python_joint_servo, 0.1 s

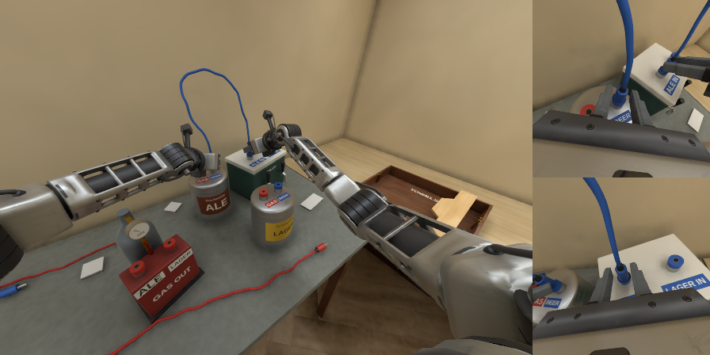R joints 56 23 -25 62 -132 50 -13, 734 -238 219, 81 30 -50, 34 -94 0, 31. L joints 85 3 -95 55 -130 31 46, 694 -85 215, 75 -43 -51, -50 -86 0, 31. Torso joints 449. Base. Camera 121 -36 521, 76 -33 -56, -40 -92 0
right.servo_j([0.977, 0.410, -0.439, 1.074, -2.298, 0.881, -0.232])
right.gripper.move(0.031)
left.servo_j([1.485, 0.055, -1.653, 0.958, -2.261, 0.544, 0.796])
left.gripper.move(0.031)
torso.move(0.449)
base.move(0.000, 0.000, 0.000)

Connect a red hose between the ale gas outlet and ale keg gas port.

right.servo_j([0.932, 0.460, -0.427, 1.193, -2.305, 0.918, -0.182])
left.servo_j([1.499, 0.137, -1.643, 1.123, -2.345, 0.612, 0.887])
